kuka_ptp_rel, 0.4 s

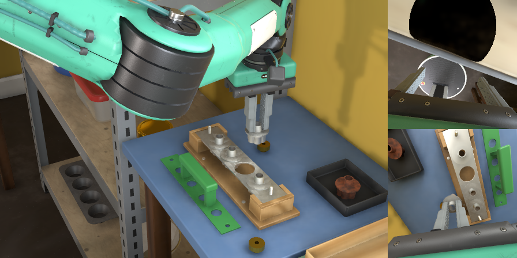R joints 56 52 -72 84 -110 78 -40, 620 -390 91, 1 0 -100, -94 34 -1, 15. L joints 40 7 -64 108 43 -115 78, 421 -51 157, 0 0 -100, 0 -100 0, 110. Torso joints 720. Base. Camera -30 -1025 666, 52 65 -55, 78 -62 0

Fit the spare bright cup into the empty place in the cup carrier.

R: PTP_REL {A1 -3.63, A2 7.25, A3 -0.64, A4 7.22, A5 0.13, A6 -3.42, A7 -6.33}
R: GRIP(8.8)
L: PTP_REL {A1 0.01, A2 0.06, A3 0.05, A4 -0.08, A5 0.04, A6 0.08, A7 -0.11}
